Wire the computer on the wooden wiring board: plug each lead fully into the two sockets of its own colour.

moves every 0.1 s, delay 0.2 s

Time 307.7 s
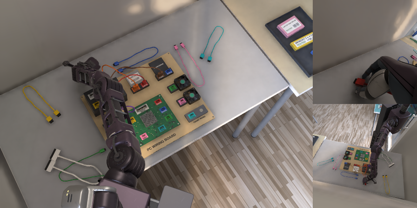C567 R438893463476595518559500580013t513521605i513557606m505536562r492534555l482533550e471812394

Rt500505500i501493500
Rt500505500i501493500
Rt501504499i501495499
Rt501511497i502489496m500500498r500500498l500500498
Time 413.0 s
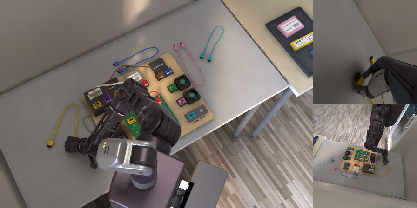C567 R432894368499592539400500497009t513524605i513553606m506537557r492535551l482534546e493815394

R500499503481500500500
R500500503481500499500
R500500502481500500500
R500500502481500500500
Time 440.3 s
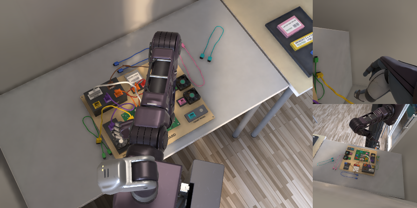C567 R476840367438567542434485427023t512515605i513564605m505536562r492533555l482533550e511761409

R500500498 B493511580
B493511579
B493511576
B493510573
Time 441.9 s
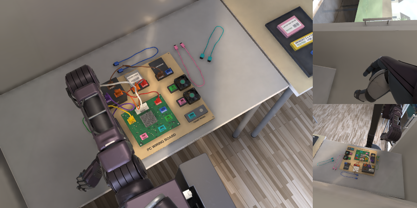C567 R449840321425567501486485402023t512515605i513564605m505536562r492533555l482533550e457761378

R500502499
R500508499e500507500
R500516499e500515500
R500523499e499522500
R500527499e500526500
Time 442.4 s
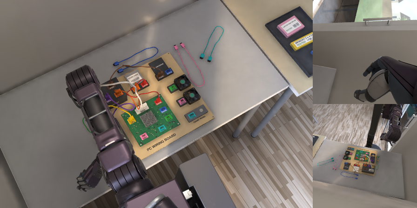C567 R449842321425567501486485402023t512515605i513564605m505536562r492533555l482533550e457765378

R500529498e501528501
R500526498e501526500
R500523499e500523500
R500520499e499519500
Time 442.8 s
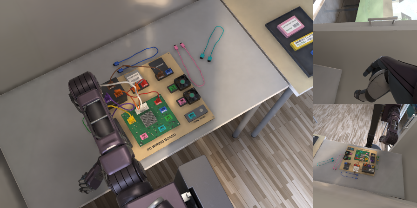C567 R448854321425567501486485402023t512515605i513564605m505536562r492533555l482533550e458776378

R500517499e499516500
R500512499e499511499
hold
hold
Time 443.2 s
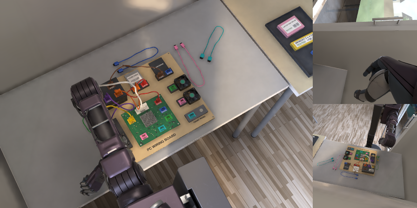C567 R449862321425567501486485402023t512515605i513564605m505536562r492533555l482533550e457784378

hold
hold
hold
R503498511502498499500t501502499i500499500
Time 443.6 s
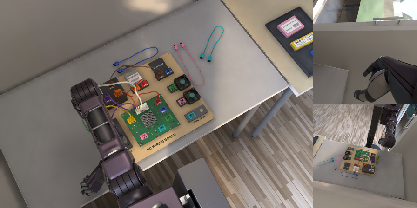C567 R449862321425567501486485402023t512515605i513564605m505536562r492533555l482533550e457784378

R506496523505495498500t501507499i501495500m500500499r500500499l500500499
R506494527510488497500t500504500i500496500m500500501r500501500l500499500
R506493524514482496500t500503500m500500501l500499500
R505492521517479495500t500498500i500501500m500500501r500500501
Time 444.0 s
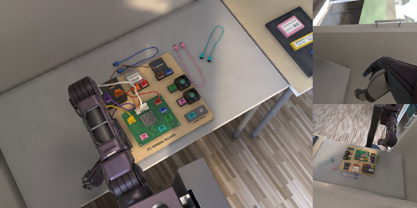C567 R450861329427568499494492400017t513519604i513561605m505536562r492534555l482533550e455775376

R504492519518479494500t500504499i500496499m500500499r500500499l500501500
R503493517518480494500t500499500i499500500m500501500r500499500l500501500
R503494517518479494500m500501500
R504495518517479494500i500501501m500500501e485474475
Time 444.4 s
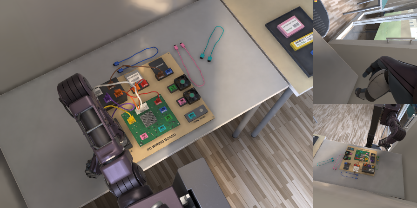C567 R452858337433575496524516404015t513520604i513559605m505536562r492534555l482533550e451758368

R504496518517479494500
R504497518517479494500
R504497518518479494500r500501500
R504498518518479494500
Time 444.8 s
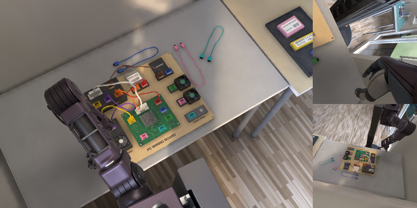C567 R454857344440580496550533420017t513518604i513560606m505537563r492533555l482533550e447750360

R504499518517479494500
R505499519517479494500
R505499519517480494500
R505500517516482495500
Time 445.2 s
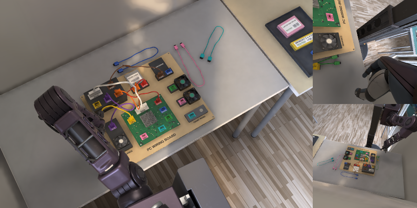C567 R456856352448585499574545449017t513518604i513560606m505537563r492534555l482533550e442745351

R503500516515483496500e509495505
R504502514513484496500e498502499
R505505512512485495500e469518477
R504508512513485495500e451534462
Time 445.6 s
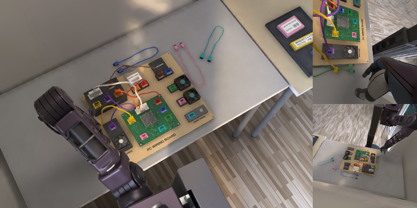C567 R458856360453588506586547481017t513518604i513560606m505537563r492534555l482533550e443742350

R501515510513485496500e452546463
R501524509512486497500e461554473
R503530509511487497500e475553488
R504535507509489498500e494539515
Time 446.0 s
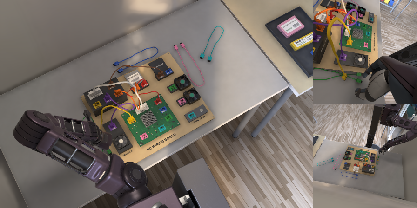C567 R459861365457590512590542508017t513518604i513560606m505536563r492534555l482533550e428754337

R503540504506492498500e512527541
R503539502504496499500e521521550
R502533500e523520544
R502522499501500499500e519515531
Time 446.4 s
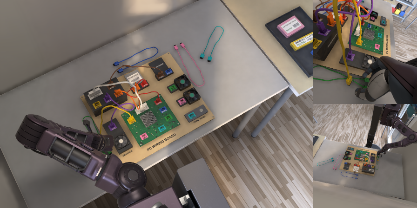C567 R459879368458589516589538525017t513518604i513560606m505536563r492534555l482533550e426774347

R501510498e511505517
Re504502505
hold
hold
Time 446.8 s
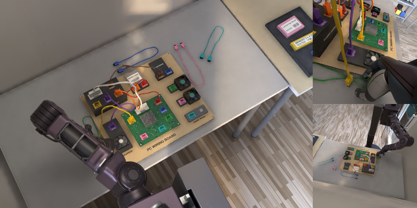C567 R460885368458589517589537526017t513518604i513560606m505536563r492534555l482533550e431777355

R497500505
R495502510500499500500e503497504
R494507513499499499500e505500507
R494510514e506506508
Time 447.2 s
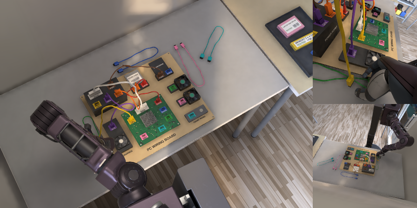C567 R459885370458589517589537526017t513518604i513560606m505536563r492534555l482533550e431777355

R495510511e506507508
R497509507e506507508
Re504504505
hold
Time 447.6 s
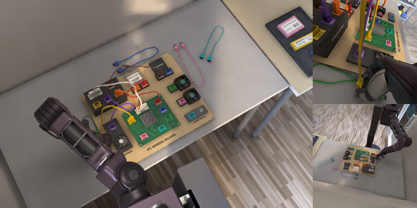C567 R457889375459590516589536526017t513518604i513560606m505536563r492534555l482533550e433779359

hold
hold
Rt500504500i500494499
hold
Rt500504500i500494500
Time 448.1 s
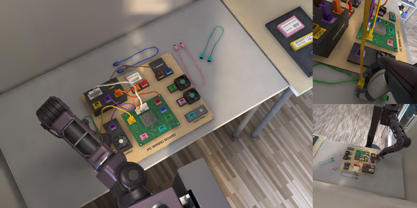C567 R457890375459590516589536526017t513518604i513560606m505536563r492534555l482533550e434779359

Rt500504500
Ri500496500
Rt500499500i500499500
Rt500506498i501491497m500500499r500500499l501500499
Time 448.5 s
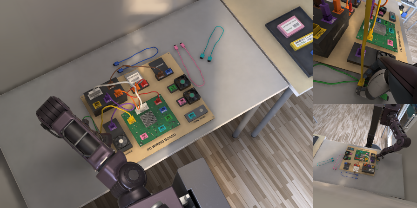C567 R457890375459590516589536526010t513523604i513554606m505536563r492534555l482533550e434779359

Rt501515496i502485495m500500497r500500497l501500498
Rt502521493i503480492
R501497498i503482493m500500497l500500498
R501494496t502520493i503481492m500500497r500500498l500500498e503496502
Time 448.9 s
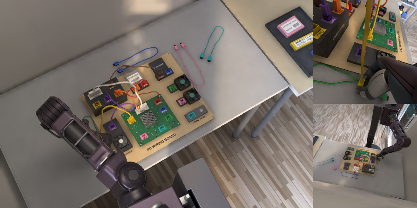C567 R457890375459590516589536526008t513524604i513552605m505537561r492534553l482533548e434779359

R501490496r500500498e505489504
R502487496m500500497r500500498l500500498e505488503
R501491498e502490501
Rm500500497r500500498l500501498e500496500
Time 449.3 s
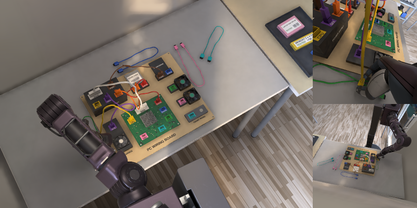C567 R457887374459590516589536526008t513524604i513552605m505537558r492534551l482533547e435777360

R500499499
hold
R500497499m500501498r500501498l500501498
R498486501502499499500e499489495
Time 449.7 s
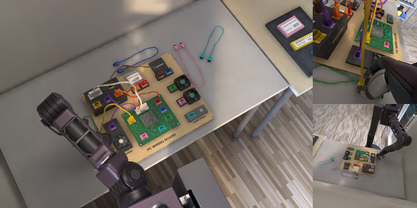C567 R457885374459590516589536526008t513524604i513552605m505537555r492534549l482534544e436775360

R496473503505498497500e494478486
R493463508511496495500
R491458515516493492500r499501499e476475458
R489461523519492490500e479484460
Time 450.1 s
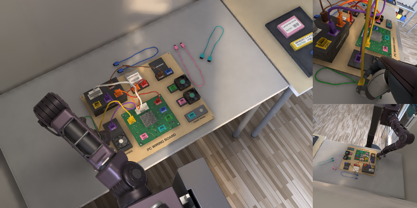C567 R455876376462590521590531532008t513524604i513552605m505538553r492535548l482535543e432767354

R489468530519493490500e486493471
R492479539519493490500e493504489
R496487547518493491500e500511507
R502498548513495494500e512514528
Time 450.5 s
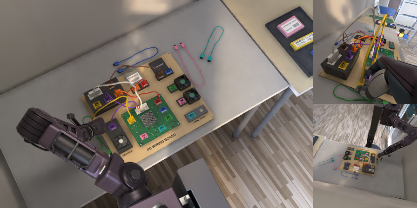C567 R452863387470587539589511545008t513524604i513552605m505538553r491536547l482535543e427762343

R506508544508497496500e521514540
R508514534e524514539
R507515522e520514530
R505510509e512509517
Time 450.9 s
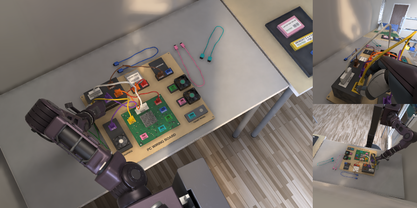C567 R452863406474582551586495551008t513524604i513552605m505538553r491536547l482535543e430766352

Re505504507
R500500498
hold
hold
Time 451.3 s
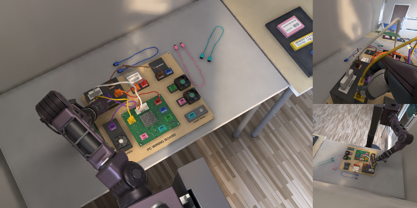C567 R454867410474582551586495551008t513524604i513552605m505538553r491536547l482535543e436770360

R500503500497500497500e504500504
R500506500495501494500e506502507
R500506500496501496500e507502508
R500504499e506503507
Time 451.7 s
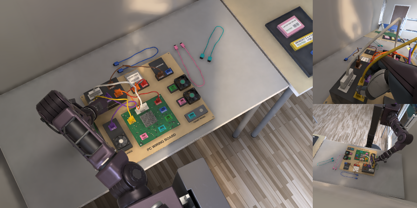C567 R454868411477584549586494551008t513524604i513552605m505538553r491536547l482535543e436770360

R501504499499500500500e507502507
R500503499e507503507
R501503499
hold
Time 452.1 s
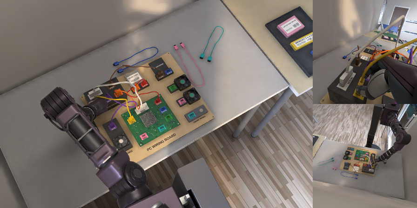C567 R454870411479586547586493551008t513524604i513552605m505538553r491536547l482535543e439770363

hold
R500496499500500500500
R501491499
R501492499
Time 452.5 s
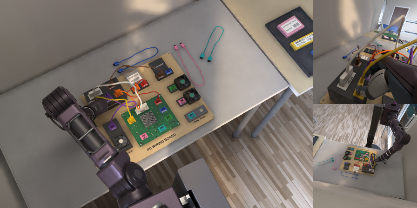C567 R454869411479586546586493551008t513524604i513551605m505538553r491536547l482535543e440770363

hold
hold
hold
R500502500498500502500
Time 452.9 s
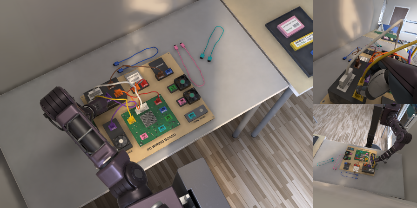C567 R454867410479586547586493551008t513524604i513551605m505538553r491536547l482535543e439768362

R500505499495500504500
R501505499
R501503499
R500503499
R500503499
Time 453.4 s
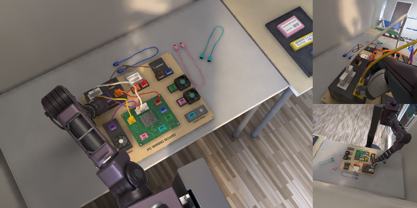C567 R454869411476587543586499551008t513524604i513551605m505538553r491536547l482535543e440768363

hold
R501502499
hold
hold
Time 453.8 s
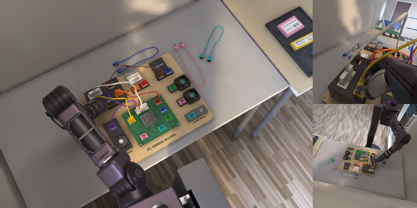C567 R454870410476587543586499551008t513524604i513551605m505538553r491536547l482535543e440769364

R501502500494499497500
R501503500488499494500
R500502501485500493500
R499501501487500493500e498499498
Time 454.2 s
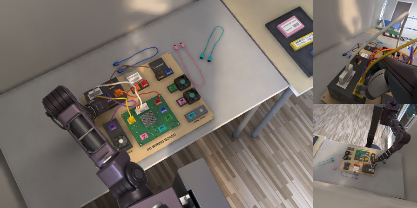C567 R454870410477588540586499552008t514524604i513551605m505538553r491536547l482535543e440769364

R499501500491500495500
hold
hold
hold
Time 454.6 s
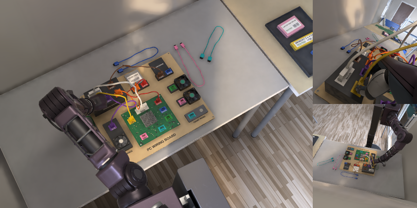C567 R454870411485596525585500552008t514524604i513551605m505538553r491536547l482535543e439767362

R500504498500499499500t502530487i505474487
R500506498501500498500t502535483i506469483
R499507498501500498500t503536482i507468482
R499507498501500498500r500501500
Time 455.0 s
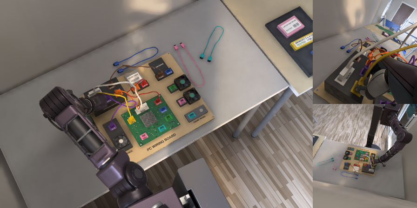C567 R454871411486596524585499552008t514524604i513551605m505538553r491536547l482535543e439767362

R500507498
hold
hold
hold
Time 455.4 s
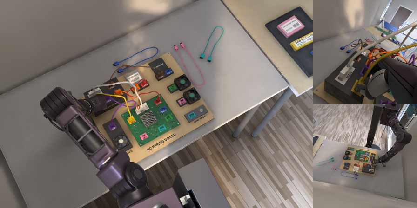C567 R454872410488596526585496552007t514525604i513552605m505538553r491536547l482535543e439769362

R500506498
R500507498
Rt502534482i507467481
hold
R500501499
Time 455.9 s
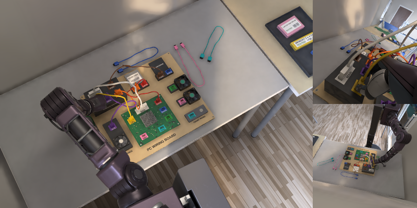C567 R454872410488596527585496552007t515525604i513552605m505538553r491536547l482535543e439769363

R500497499
R500496499
R501497499
hold
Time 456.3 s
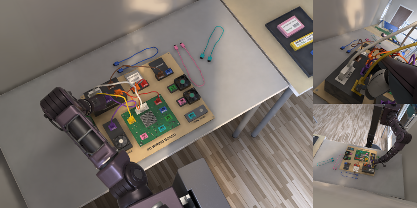C567 R453871411488596526585497552007t514525604i513552605m505538553r491536547l482535543e439768362

hold
R501499499t500519494i503481493
R500499499t500501500i500499500
Rt500498500i500502500
R500499499501500500500t500496500i500504500
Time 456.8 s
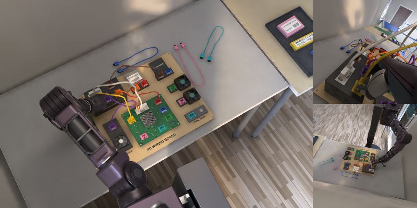C567 R453871411488596526585497552008t513525604i513552605m505538553r491536547l482535543e439768362

R502495498505500500500t500490500i500510500m500500502r500500501l500500501
R503491497509500499500t500479500i500521500m500501503r500500503l501498502
R504493497513499498500t500484500i500517500m500498506r500499504l500499503e499503500
R504497499515499498500i500510500m500499507r500498506l501498504e503509506
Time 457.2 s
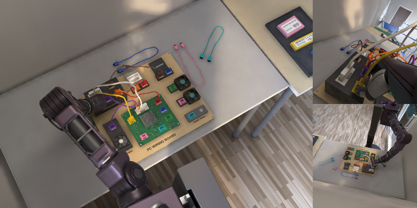C567 R454870411488595530585494552018t513518604i513560606m505538554r491536548l482535543e437768361

R504500500515499499500t499498500l500499505e507514511
R504501500513499500500r500500502e509513512
R502501499508499500500r500500502e508509509
Rm500500501
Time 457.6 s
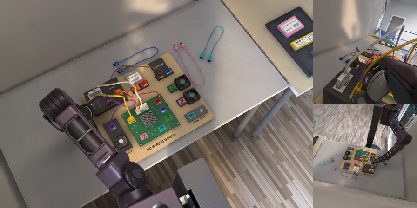C567 R455869411490588547584483551038t513505604i513574606m505537561r492534553l482533547e439771363

hold
Rr500499501
R500500499
R501502499
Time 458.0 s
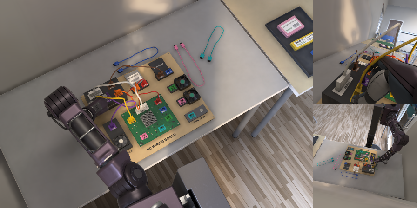C567 R456869411490584553584479550038t512505604i513574606m505537562r492534555l482533550e440773365

R501504499
R500505499
R500504499
R500504498
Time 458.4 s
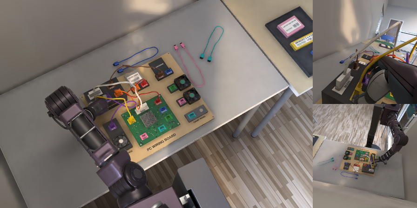C567 R456870411490585552584479550038t512505604i513574606m505537562r492534556l482533550e441774365

R500505499
Ri499498499
Ri499496499
hold
